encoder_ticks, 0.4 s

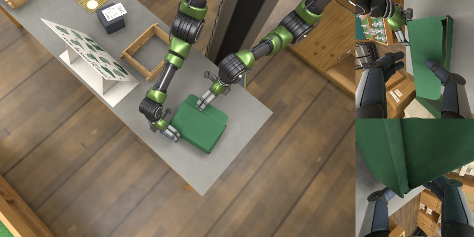R joints 21 21 47 11 -63 -89, 592 -283 44, 38 67 -64, 24 60 77, 30, tips 0 -24 145, 12 23 146, -12 23 146. L joints -47 11 91 0 -100 5, 467 -173 203, 50 -44 -74, -56 49 -67, 43, tips 0 31 145, 12 -30 147, -12 -30 146. Torso joints 801. Base. Camera 831 -288 1167, -29 1 -96, -12 99 5
2285,2289,2577,2172,1329,1030,30,0,-24,145,12,23,146,-12,23,146,1518,2177,3079,2044,911,2110,43,0,31,145,12,-30,147,-12,-30,146,801,0,0,2048

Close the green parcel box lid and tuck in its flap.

2276,2284,2582,2172,1331,1039,30,0,-24,145,12,22,146,-12,23,146,1520,2186,3026,2045,956,2107,44,0,31,145,12,-29,147,-12,-30,147,801,0,0,2048
